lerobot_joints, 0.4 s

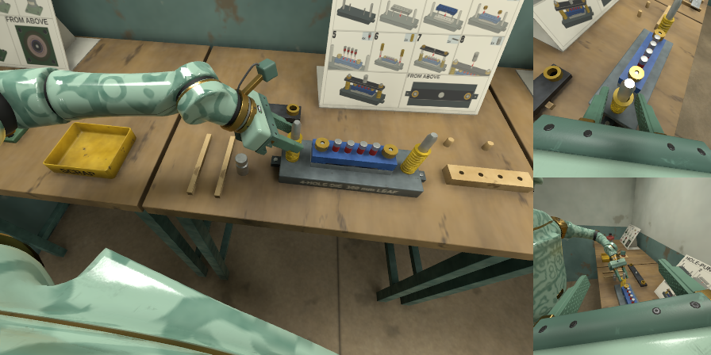R joints 52 40 6 97 -92 116 -94, 453 -259 1231, 2 100 -9, 95 1 30, 110. L joints 69 57 -78 123 -133 45 3, 487 113 945, 44 -62 -65, -82 -58 0, 43. Torso joints 308. Base. Camera 143 27 1331, 51 21 -84, 38 -92 0
{"right_j1.pos": 52.0, "right_j2.pos": 40.0, "right_j3.pos": 6.2, "right_j4.pos": 96.6, "right_j5.pos": -92.2, "right_j6.pos": 115.6, "right_j7.pos": -93.6, "right_grip.pos": 100, "left_j1.pos": 69.4, "left_j2.pos": 57.2, "left_j3.pos": -77.7, "left_j4.pos": 122.6, "left_j5.pos": -132.9, "left_j6.pos": 45.4, "left_j7.pos": 3.0, "left_grip.pos": 39, "t1.pos": 308.0, "forward.pos": 0.0, "left.pos": 0.0, "turn_left.pos": 0.0}

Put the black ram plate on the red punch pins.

{"right_j1.pos": 52.0, "right_j2.pos": 39.9, "right_j3.pos": 6.2, "right_j4.pos": 96.6, "right_j5.pos": -92.2, "right_j6.pos": 115.6, "right_j7.pos": -93.6, "right_grip.pos": 100, "left_j1.pos": 76.1, "left_j2.pos": 58.5, "left_j3.pos": -74.3, "left_j4.pos": 125.5, "left_j5.pos": -126.4, "left_j6.pos": 52.6, "left_j7.pos": 0.6, "left_grip.pos": 39, "t1.pos": 308.1, "forward.pos": 0.0, "left.pos": -0.1, "turn_left.pos": 0.0}
